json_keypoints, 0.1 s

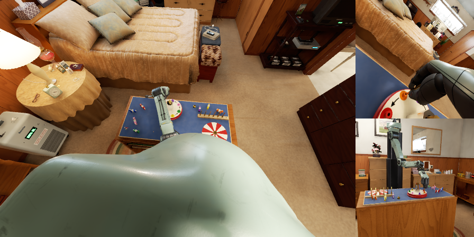R 633 367 875, 7 -5 -100, 96 28 6, 0, tips 20 47 148, 31 67 150, 8 65 150, -13 51 68. Base. Head 21 62. Camera 69 24 1696, 45 17 -88, 37 -93 0
{"arm": {"points": [624.1, 372.6, 994.2, 622.9, 363.9, 874.1, 642.4, 369.5, 875.2], "thumb": [20.0, 46.9, 148.3], "index": [31.5, 67.1, 149.9], "middle": [8.5, 65.4, 149.5], "ring": [-13.3, 51.3, 67.9]}, "base": [0.0, 0.0, 0.000], "head": [0.374, 1.081]}

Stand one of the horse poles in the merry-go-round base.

{"arm": {"points": [623.0, 373.3, 991.5, 622.0, 364.7, 871.4, 641.2, 370.2, 872.5], "thumb": [20.3, 55.2, 145.9], "index": [30.0, 62.0, 148.2], "middle": [8.2, 61.6, 147.7], "ring": [-13.3, 50.5, 68.4]}, "base": [0.2, 0.0, 0.000], "head": [0.372, 1.081]}
